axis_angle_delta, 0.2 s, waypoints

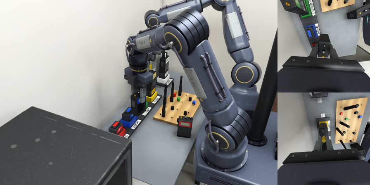R 490 -171 199, 0 -1 -100, -100 0 0, 14. L 425 93 182, -1 0 -100, -96 29 1, 35. Base. Camera 17 915 763, 38 -77 -52, -89 -45 1

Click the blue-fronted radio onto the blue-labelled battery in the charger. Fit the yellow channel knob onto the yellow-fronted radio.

right position: 0.0 0.1 0.0; gripper: 0.0
left position: 5.6 -3.1 -0.2; rotation: -0.01 -0.01 1.00 14.6; gripper: 0.1
base: 0.0 0.0 0.0
